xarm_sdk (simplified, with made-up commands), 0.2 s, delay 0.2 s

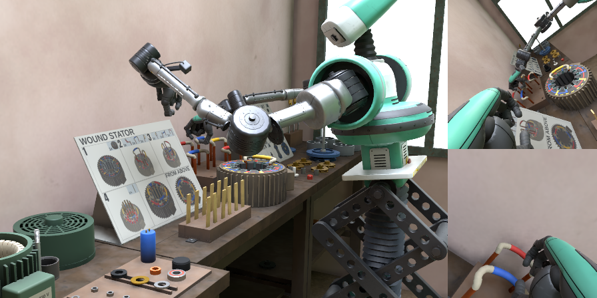R 668 -67 907, 29 0 -96, 96 0 29, 12, tips 17 28 106, 17 66 108, 6 43 74, -10 40 66, -22 39 59. L 513 313 1061, 6 -28 -96, -16 94 -29, 13, tips 18 -27 106, 17 -67 108, 6 -43 74, -10 -40 66, -22 -39 60. Base. Camera -332 1619 1250, 46 -87 -18, -88 -47 1
right.set_servo_cartesian([668.1, -67.1, 906.7, 162.8, 0.2, 89.9])
right.set_gripper_position(109)
right.move_thumb(17.2, 27.5, 106.3)
right.move_index(17.3, 66.3, 107.7)
right.move_middle(6.1, 43.4, 74.2)
right.move_ring(-9.9, 40.0, 65.7)
right.move_little(-21.7, 39.2, 59.3)
left.set_servo_cartesian([512.8, 312.9, 1060.9, -163.3, 0.5, -170.2])
left.set_gripper_position(111)
left.move_thumb(17.7, -27.4, 106.1)
left.move_index(17.3, -66.5, 108.1)
left.move_middle(6.3, -43.4, 74.0)
left.move_ring(-10.2, -39.9, 65.6)
left.move_little(-21.6, -39.2, 59.6)
base.move(0.0, 0.0, 0.0)

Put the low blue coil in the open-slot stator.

right.set_servo_cartesian([680.7, -65.0, 875.2, 162.8, 0.2, 89.9])
right.set_gripper_position(111)
right.move_thumb(17.2, 27.9, 106.6)
right.move_index(17.7, 66.3, 107.5)
right.move_middle(6.1, 43.4, 74.3)
right.move_ring(-9.9, 40.0, 65.6)
right.move_little(-21.5, 39.2, 59.2)
left.set_servo_cartesian([512.8, 312.7, 1060.8, -163.3, 0.5, -170.2])
left.set_gripper_position(114)
left.move_thumb(17.7, -27.5, 106.0)
left.move_index(17.4, -66.5, 107.4)
left.move_middle(6.3, -43.5, 74.2)
left.move_ring(-10.2, -39.9, 65.3)
left.move_little(-21.0, -39.2, 59.1)
